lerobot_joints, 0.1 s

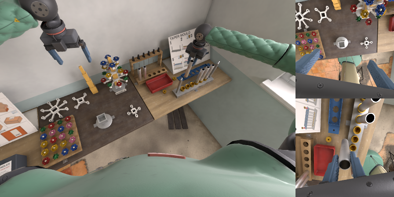R joints 62 60 -74 105 74 -84 90, 735 -371 245, 1 1 -100, -72 -69 -1, 25. L joints 74 60 -68 130 -91 101 -111, 587 251 465, 0 0 -100, 0 -100 0, 110. Torso joints 946. Base. Camera 133 -9 840, 52 -6 -85, -12 -99 0
{"right_j1.pos": 62.0, "right_j2.pos": 59.9, "right_j3.pos": -74.4, "right_j4.pos": 105.4, "right_j5.pos": 73.9, "right_j6.pos": -84.2, "right_j7.pos": 90.5, "right_grip.pos": 23, "left_j1.pos": 74.2, "left_j2.pos": 60.1, "left_j3.pos": -67.6, "left_j4.pos": 130.3, "left_j5.pos": -90.8, "left_j6.pos": 101.3, "left_j7.pos": -111.4, "left_grip.pos": 100, "t1.pos": 946.3, "forward.pos": 0.0, "left.pos": 0.0, "turn_left.pos": 0.0}

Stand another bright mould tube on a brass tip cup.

{"right_j1.pos": 61.1, "right_j2.pos": 64.1, "right_j3.pos": -75.6, "right_j4.pos": 106.1, "right_j5.pos": 74.4, "right_j6.pos": -81.4, "right_j7.pos": 87.6, "right_grip.pos": 0, "left_j1.pos": 74.2, "left_j2.pos": 60.0, "left_j3.pos": -67.6, "left_j4.pos": 130.2, "left_j5.pos": -90.8, "left_j6.pos": 101.4, "left_j7.pos": -111.4, "left_grip.pos": 100, "t1.pos": 945.6, "forward.pos": 0.0, "left.pos": 0.0, "turn_left.pos": 0.0}
